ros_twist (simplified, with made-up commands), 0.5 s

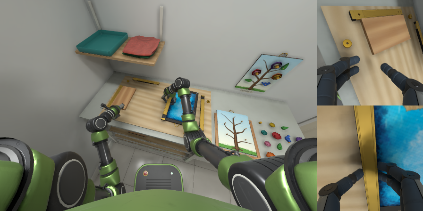R 619 -80 848, 1 0 -100, -30 -95 0, 24, tips 0 -20 144, 12 21 146, -12 21 145. L 499 279 901, 57 8 -82, 67 -62 40, 42, tips 0 30 146, 12 -29 147, -12 -29 147. Base. Head 0 55. Camera 105 1 1538, 57 0 -82, 0 -100 0

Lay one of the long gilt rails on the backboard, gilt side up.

right_twist: {linear: {x: 0.000, y: -0.001, z: -0.011}, angular: {x: 0.00, y: 0.00, z: 0.00}}
right_gripper: {position: 0.009}
right_thumb: {thumb_x: 0.000, thumb_y: -0.002, thumb_z: 0.004}
right_index: {index_x: 0.000, index_y: 0.000, index_z: 0.000}
right_middle: {middle_x: 0.000, middle_y: 0.000, middle_z: 0.000}
left_twist: {linear: {x: 0.000, y: 0.000, z: 0.000}, angular: {x: 0.00, y: 0.00, z: 0.00}}
left_gripper: {position: 0.042}
left_thumb: {thumb_x: 0.000, thumb_y: 0.000, thumb_z: 0.000}
left_index: {index_x: 0.000, index_y: 0.000, index_z: 0.000}
left_middle: {middle_x: 0.000, middle_y: 0.000, middle_z: 0.000}
cmd_vel: {linear: {x: 0.000, y: 0.000}, angular: {z: 0.000}}
head: {pan: 0.00, tilt: 0.00}
